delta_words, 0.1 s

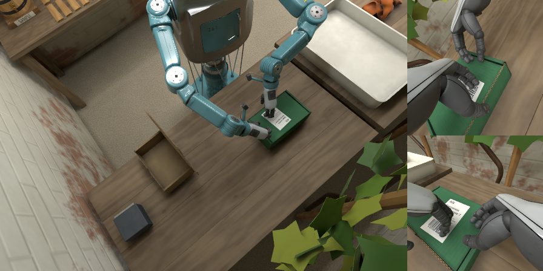R 151 1040 435, 28 77 58, 79 16 -60, 29, tips 15 25 124, 21 69 125, 4 68 125. L 167 1043 527, -9 99 13, -22 -15 96, 47, tips 15 -16 124, 21 -77 125, 5 -80 126. Base. Camera 1927, -11 93 36, 99 11 0

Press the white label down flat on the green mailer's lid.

R left 2 down 10 tipleft 1 open 6t500500500i499500500m498512504 L right 5 down 9 away 12 tipaway 2 tipleft 1 close 2t500500500i500500500m501505500 B500500500
